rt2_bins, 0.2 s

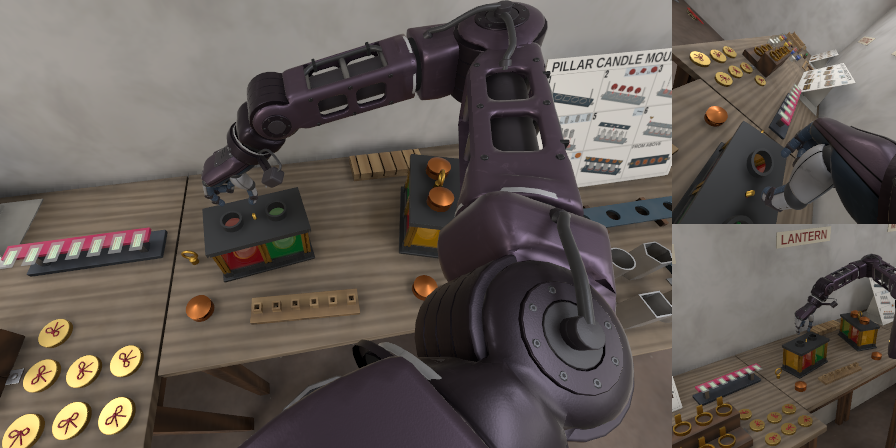R 468 -124 176, 6 -4 -100, 58 82 0, 26, tips 12 12 105, 12 65 105, 5 36 62, -8 34 55, -18 33 50. Base. Head -40 55. Camera 106 -49 576, 44 -37 -82, -64 -77 0

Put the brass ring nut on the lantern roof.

0 136 142 143 130 128 85 201 128 130 128 128 128 128 128 128 128 128 128 128 128 128 128 128 128 128 128 128
